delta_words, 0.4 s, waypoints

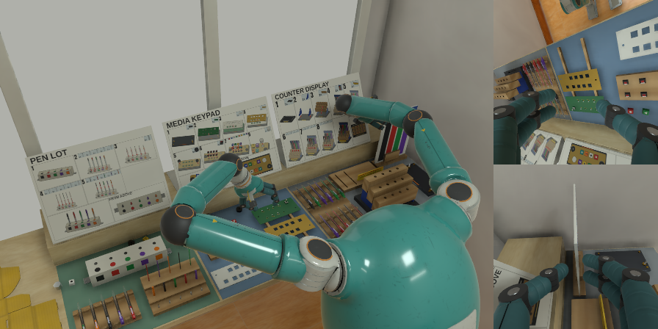R 534 1023 1539, 73 58 37, 45 1 -89, 17, tips 0 -18 146, 12 16 147, -12 16 146. L 57 1024 1066, 45 86 23, -88 47 -6, 50, tips 0 34 145, 12 -33 147, -12 -32 146. Base. Camera 1259, 0 63 78, 100 0 0

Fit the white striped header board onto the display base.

R right 26 down 22 away 13 tipaway 0 open 1t500500500i500500500m500500500 L right 0 open 1t500500500i500501500m500500500 B500500500
